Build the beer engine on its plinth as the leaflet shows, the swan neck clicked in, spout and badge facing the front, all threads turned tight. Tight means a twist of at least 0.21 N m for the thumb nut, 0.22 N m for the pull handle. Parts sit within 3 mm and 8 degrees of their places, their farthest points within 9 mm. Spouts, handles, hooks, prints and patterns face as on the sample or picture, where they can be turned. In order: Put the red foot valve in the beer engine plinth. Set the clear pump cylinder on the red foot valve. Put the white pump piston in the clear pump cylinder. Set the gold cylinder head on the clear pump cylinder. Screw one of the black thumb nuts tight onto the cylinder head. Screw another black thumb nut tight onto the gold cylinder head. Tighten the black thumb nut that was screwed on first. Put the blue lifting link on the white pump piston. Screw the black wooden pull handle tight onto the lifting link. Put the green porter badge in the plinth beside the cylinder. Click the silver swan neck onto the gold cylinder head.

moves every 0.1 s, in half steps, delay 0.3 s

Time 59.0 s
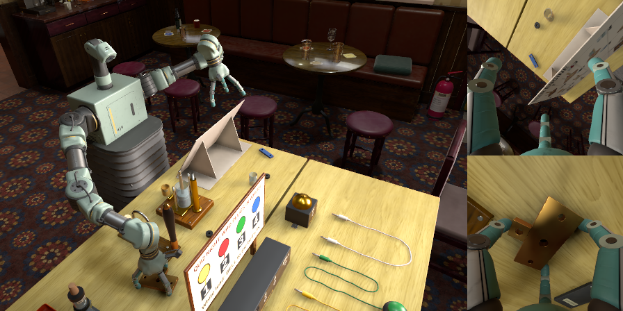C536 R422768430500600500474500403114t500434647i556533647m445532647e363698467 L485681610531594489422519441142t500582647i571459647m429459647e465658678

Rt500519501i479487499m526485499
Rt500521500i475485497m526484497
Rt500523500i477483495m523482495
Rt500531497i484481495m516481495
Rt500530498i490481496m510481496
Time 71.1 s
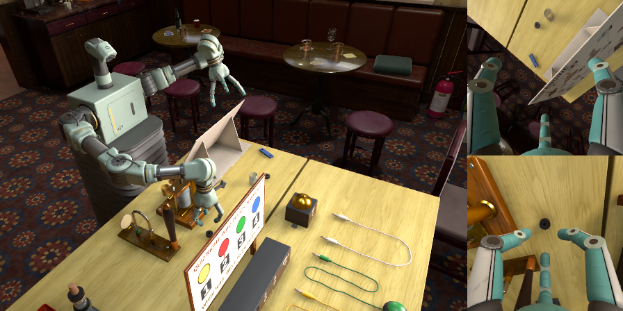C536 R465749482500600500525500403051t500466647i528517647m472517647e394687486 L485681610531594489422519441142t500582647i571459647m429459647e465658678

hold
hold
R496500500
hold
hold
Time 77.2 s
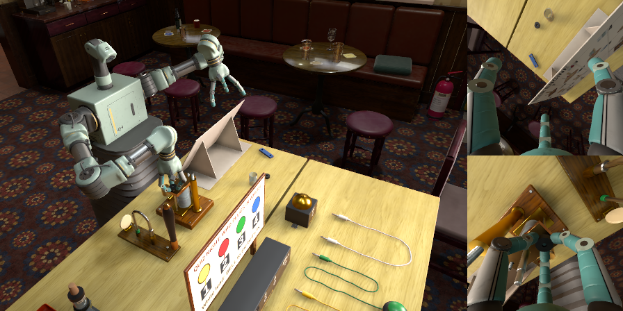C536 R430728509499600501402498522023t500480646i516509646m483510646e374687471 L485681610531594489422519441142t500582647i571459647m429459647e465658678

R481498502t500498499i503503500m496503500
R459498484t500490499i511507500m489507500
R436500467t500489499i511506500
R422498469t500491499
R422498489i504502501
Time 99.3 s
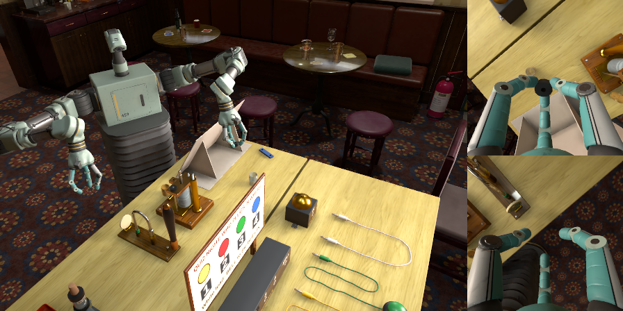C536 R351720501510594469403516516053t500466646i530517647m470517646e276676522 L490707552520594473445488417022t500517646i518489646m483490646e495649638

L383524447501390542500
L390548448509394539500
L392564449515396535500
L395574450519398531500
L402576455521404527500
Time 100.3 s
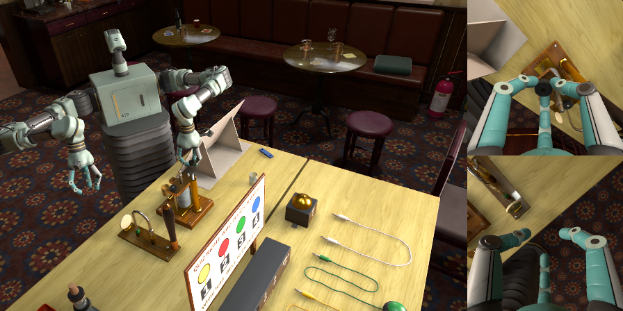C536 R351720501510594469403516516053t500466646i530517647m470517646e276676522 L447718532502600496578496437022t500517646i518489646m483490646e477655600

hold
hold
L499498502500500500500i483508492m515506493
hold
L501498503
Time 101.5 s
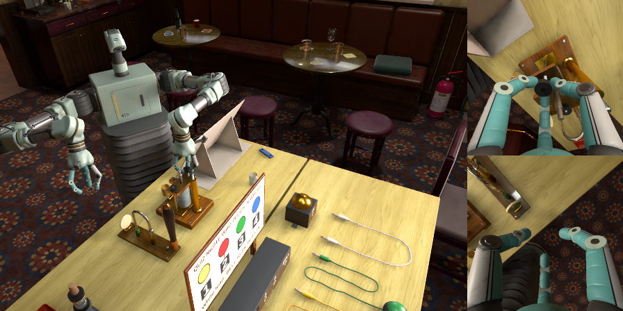C536 R351720501510594469403516516053t500466646i530517647m470517646e276676522 L443724530500600500586500449022t500517646i518489646m483490646e474660594

hold
L501498503
hold
L501500503
L503504499502500501500
L503508497
L501516498
L500520500
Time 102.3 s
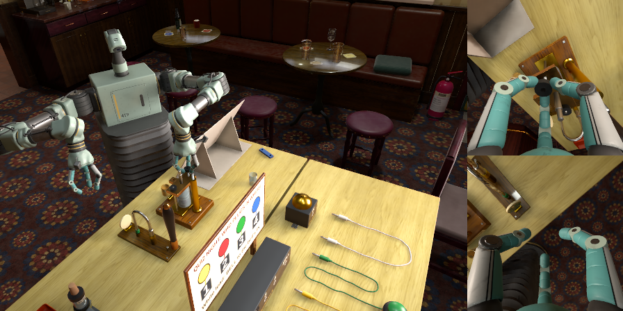C536 R351720501510594469403516516053t500466646i530517647m470517646e276676522 L443724531500600500586500449022t500517646i518489646m483489646e474660594

L501524503
L501520503500514500500
L501512503500550500500
L499504502500588500500
L497500501500618500500
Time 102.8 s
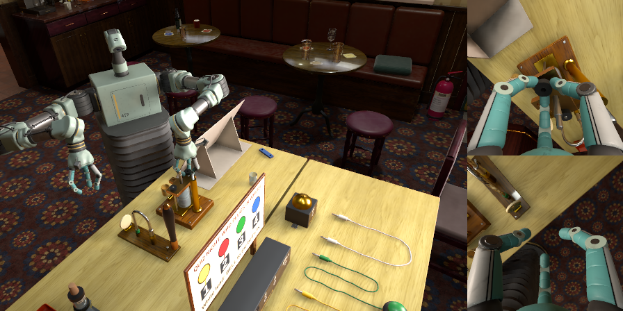C536 R351720501510594469403516516053t500466646i530517647m470517646e276676522 L443727530499600501586501449022t500517646i518489646m483489646e474662593

L497500501500616500500t501491496i483509491
L499498502500584500500
hold
hold
hold
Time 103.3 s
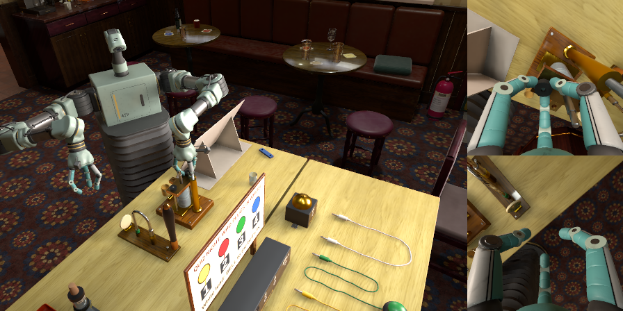C536 R351720501510594469403516516053t500466646i530517647m470517646e276676522 L443729530500600501542501409022t500517646i518489646m483490646e473661593

hold
hold
L498498505500472500500t501494498i490506495m509503496
L494498508498446499500t500499500i498501500m502501500
L491498511498424499500t500501500i501499500m499500500
L490498513498414499500t500502499i501498500m497499500
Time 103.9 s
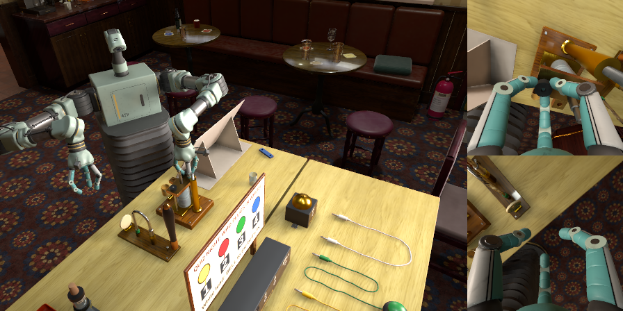C536 R351720501510594469403516516053t500466646i530517647m470517646e276676522 L443729530500600501530501405023t500517646i518488646m483490646e473661593

L489498515500410500500t500502499i502497499m496498500
L483498512500414500500t500505499i504496499m494496500
L460498501500436500500t500512499i510494500m489494500
L433498494t500512499i508496501m491495501
L420498501t500509499m493497501
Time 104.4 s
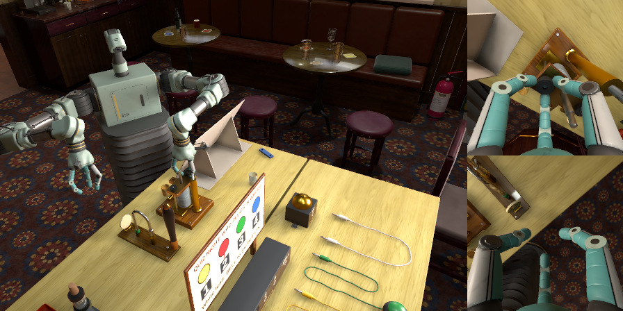C536 R351720501510594469403516516053t500466646i530517647m470517646e276676522 L442728530501600500568500427030t500523647i521487646m481488646e474661593

L426496517t500505499
L462498540t500501500i501500500
L503498556499498502500t500497501
L542498557t500495501
L562498548
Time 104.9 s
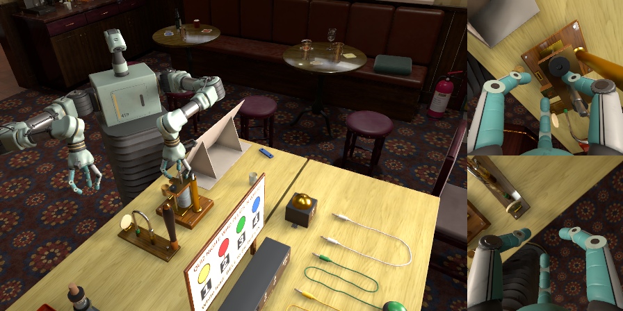C536 R351720501510594469403516516053t500466646i530517647m470517646e276676522 L431728531501600500586500449056t500539646i529482647m470483647e469662589

L572500526
L566502499t500507502
L538502469t500509502
L507500451t500508502
L470498451t500502500
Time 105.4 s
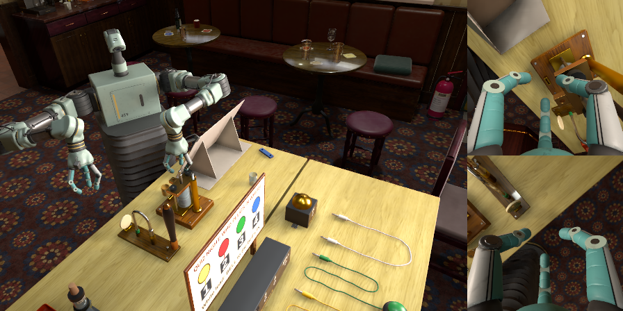C536 R351720501510594469403516516053t500466646i530517647m470517646e276676522 L434728539500600500586500449049t500528645i530482647m470483647e477662596

L445496462
L434496485t500496499
L439496509t500493499
L464498536t500491499
L496498553t500492499
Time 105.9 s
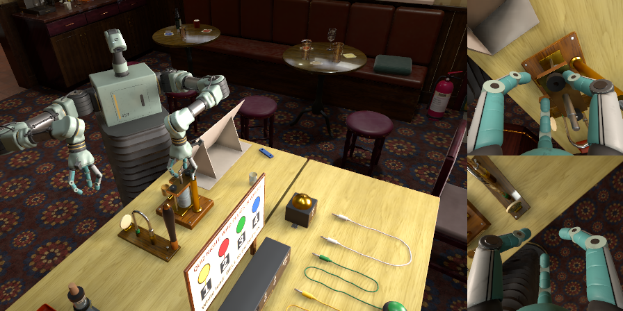C536 R351720501510594469403516516053t500466646i530517647m470517646e276676522 L437729532500600500586500450058t500541647i530482647m470483647e473663592

L532498554500500500500t500497499
L556500545t500501500
L567500522
L563500498t500507502
L538500469t500509502
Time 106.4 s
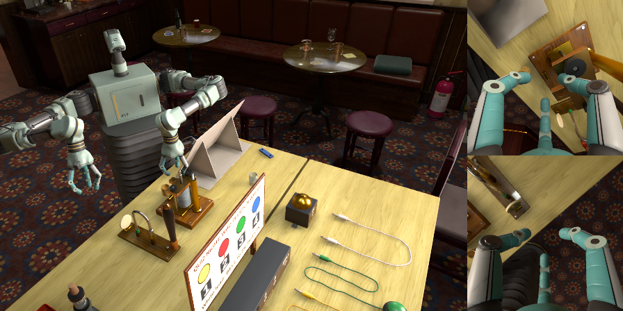C536 R350720501511594469403516516053t500466646i530517647m470517646e276676522 L430729537500600500586500449050t500530646i530482647m470483647e473662593

L506500452t500510502
L470500451
L445498462
L435496484
L439496508t500495500
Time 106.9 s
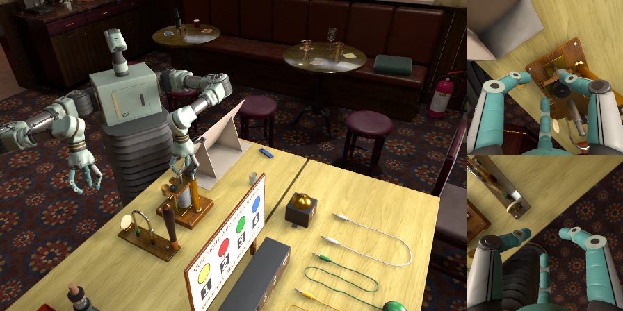C536 R351720501510594469403516516053t500466646i530517647m470517646e276676522 L440729537500600500586500449053t500535646i530482647m470483647e476662596

L465498534t500493499
L496498553t500492499
L532498556t500494499
L557500548
L568500524
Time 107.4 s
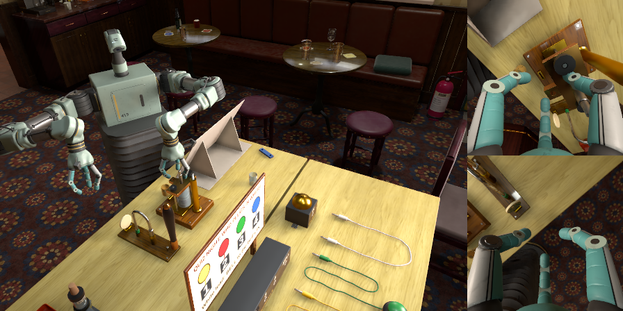C536 R351720501510594469403516516053t500466646i530517647m470517646e276676522 L430729532500600500586500449056t500539647i530482647m470483647e470662590

L564502498t500506502
L538502469t500508502
L506500452t500509502
L470498451t500506501
L444496455
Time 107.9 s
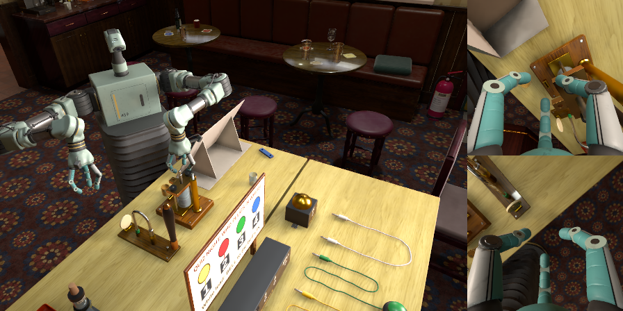C536 R351719502510594468403516516053t500466646i530517647m470517646e276676522 L438729540500600500586500449049t500528645i530482647m470483647e478662597

L429494463t500506501
L424496474
L439496490
L462496507t500491499
L493496515t500483498
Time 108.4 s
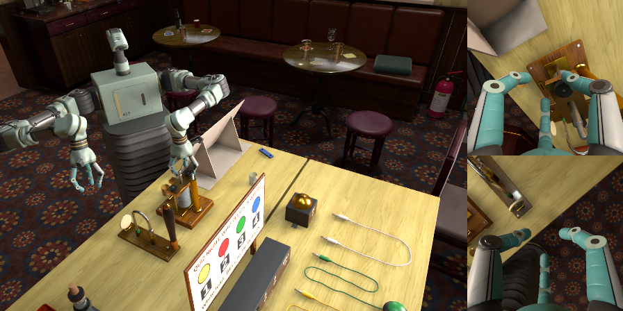C536 R352719503510594468403516516053t500466646i530517647m470517646e277676522 L439729537501600504589501455055t500538647i530482647m470483647e473663592

L519496517t500477498
L534496507t500474497
L537496495t500474496
L521496474t500478495
L500496461
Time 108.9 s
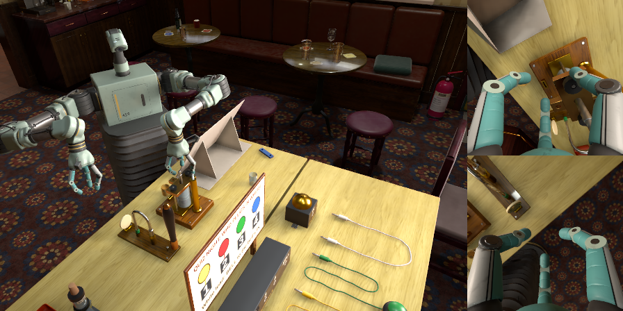C536 R351720501510594469403516517053t500466646i530517647m470517646e275677522 L436729539502600502590499455063t500550648i530482647m470483647e475662594

L491494463
Lt500495498
L483492475t500498499
Lt500501500
Lt500503501
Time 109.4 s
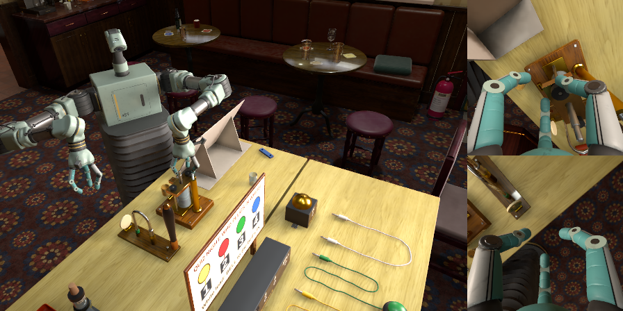C536 R351719502510594468403516516053t500466646i530517647m470517646e276676522 L441730536500600502588501452047t500526645i530482647m470483647e476663595

L483492479t500505501
Lt500506501
Lt500507501
Lt500507502
Lt500508502
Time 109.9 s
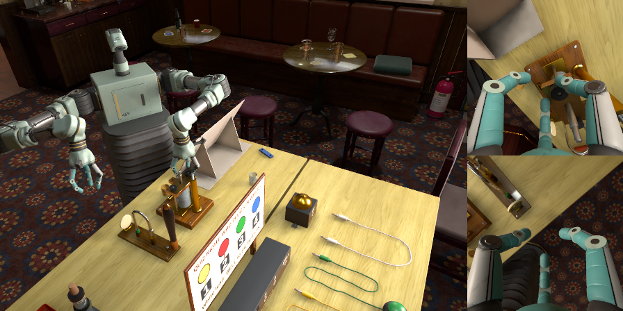C536 R352719502510594468403516516053t500466646i530517647m470517646e276676522 L441730536500600503588501453048t500527645i530482647m470483647e475663594

Lt500509502
Lt500510502
Lt500510502
Lt500511502
L484494473t500511502
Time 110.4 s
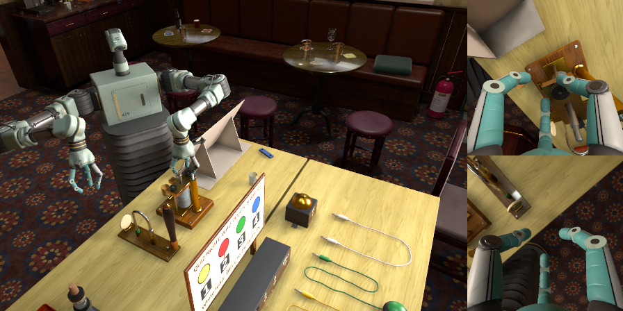C536 R351719502510594468403516516053t500466646i530517647m470517646e276676522 L441730536500600503588501453050t500530645i530482647m470483647e475663594

L465494466t500511503
L442494458t500511503
L429494463t500511502
L425496472
L493500490501500498500i501500500m499499500 B500500500
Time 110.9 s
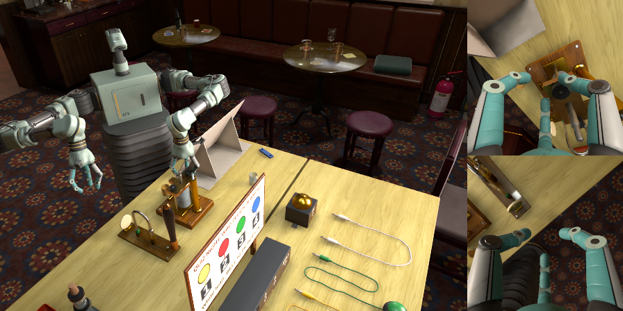C536 R351719502510594468403516516053t500466646i530517647m470517646e276676522 L440730536501600504589501454052t500533646i530482647m470483647e474663593

Lt500494500
Lt500489499
Lt500491499
Lt500490499
Lt500490499
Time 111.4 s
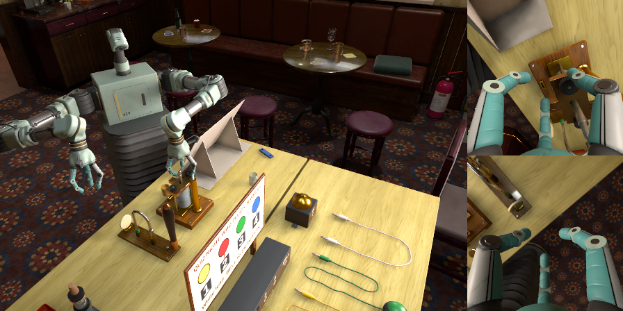C536 R352719502510594469403516516053t500466646i530517647m470517646e276677522 L437729537503600507592500462062t500546648i530482647m469482647e471662591

Lt500490498
Lt500490498
Lt500490498
Lt500489498
R497498501 L490496498497508503500t500493499i499500500m501501500
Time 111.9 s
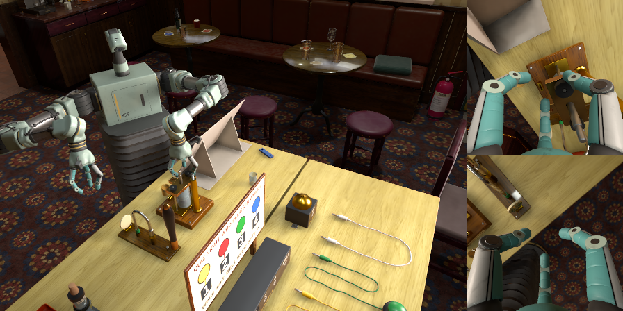C536 R352719501510594469403516516053t500466646i530517647m470517646e276676522 L438730536503600507592500460058t500540648i531482647m469482647e472662592

L505492502491520505500t500493498i494503498m506503498
L523488508485530509500t500489497i488507496m512507496
L523488497485530509500t500485495i484509494m516509494
L514490484t500498500i505497502m495497502
L496494474
